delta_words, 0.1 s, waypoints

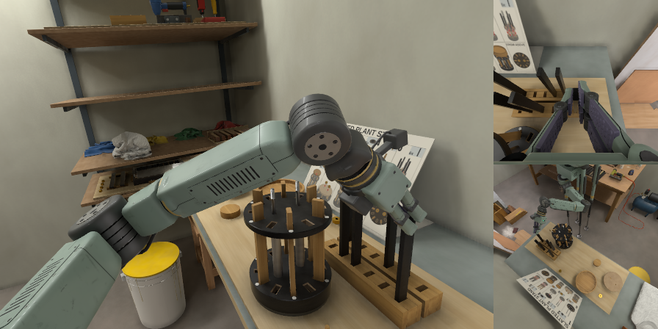R 243 249 410, 65 71 27, 38 0 -93, 8. Base. Camera 1272, -3 31 95, 100 9 0

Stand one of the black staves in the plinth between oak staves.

R up 71 tipaway 0 close 8 B500500500
